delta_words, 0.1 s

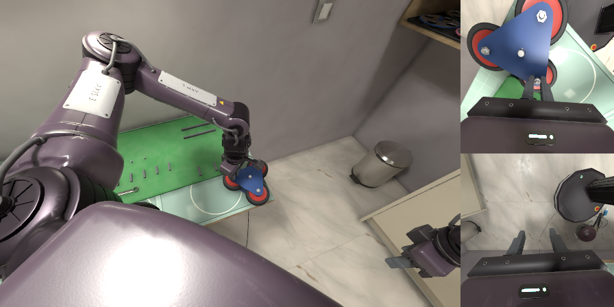R 408 499 55, -1 100 0, -91 -1 -42, 50. L 13 617 342, 0 100 0, -58 0 -81, 12. Base. Head 30 54. Camera 1473, 0 81 58, 100 0 0

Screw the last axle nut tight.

R right 0 L down 1 away 1 cw 27 open 10 B500500500 E500500
